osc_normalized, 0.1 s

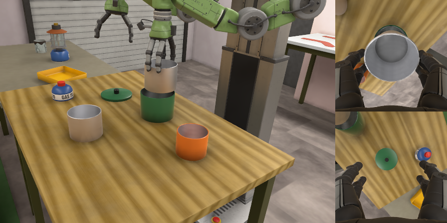R 398 -322 255, 22 13 -97, 82 -56 11, 119, tips 18 -68 147, 18 67 147, -18 67 147, -18 -67 147. L 366 -54 208, 0 0 -100, -88 -47 0, 107, tips 19 63 148, 18 -60 147, -18 -60 147, -18 62 147. Camera 970 698 490, -59 -68 -44, -77 64 4

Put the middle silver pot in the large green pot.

[0.000, 0.000, 0.000, 0.000, 0.000, 0.000, -0.88, 0.000, 0.000, 0.000, 0.000, 0.000, 0.000, 0.000, 0.000, 0.000, 0.000, 0.000, 0.000, 0.006, -0.006, -0.010, 0.000, 0.000, 0.000, -0.47, 0.000, 0.000, 0.000, 0.000, 0.000, 0.000, 0.000, 0.000, 0.000, 0.000, 0.000, 0.000]
